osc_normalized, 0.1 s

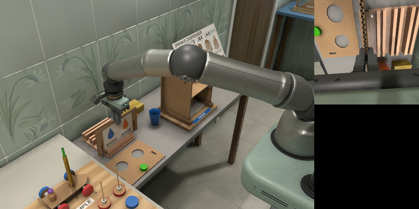R 656 226 144, 1 0 -100, 100 1 1, 5. Base. Camera -73 820 881, 53 -62 -58, -76 -65 0

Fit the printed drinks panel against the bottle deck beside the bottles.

[-0.023, -0.033, 0.087, -0.003, 0.005, -0.001, 1.00, 0.000, 0.000, 0.000]
